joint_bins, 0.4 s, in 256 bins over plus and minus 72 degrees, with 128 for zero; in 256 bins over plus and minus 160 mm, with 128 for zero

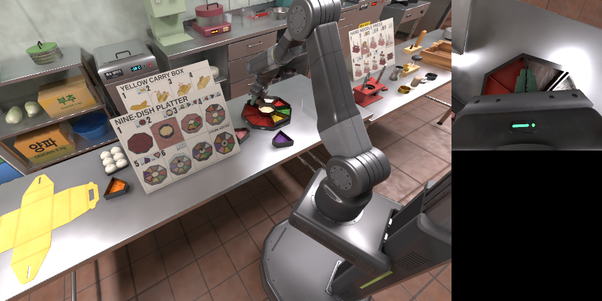R joints 26 48 75 14 39 -35, 607 -300 42, 34 0 -94, 0 -100 0, 2. Torso joints 421. Base. Camera 95 496 670, 47 -51 -72, -78 -63 -7

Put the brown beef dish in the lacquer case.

128 128 128 128 128 128 46 128 128 128 128
